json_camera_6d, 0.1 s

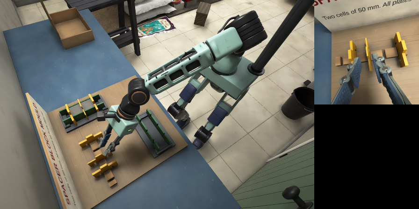R -196 163 689, -50 73 48, -62 -68 40, 28. Camera 798, 5 -54 -84
{"arm": {"position": [-0.196, 0.163, 0.689], "rotation": [-0.611, 0.097, -0.786, -0.617, -0.680, 0.396], "gripper": 0.028}}

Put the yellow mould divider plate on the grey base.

{"arm": {"position": [-0.206, 0.170, 0.687], "rotation": [-0.653, 0.042, -0.756, -0.542, -0.724, 0.428], "gripper": 0.028}}
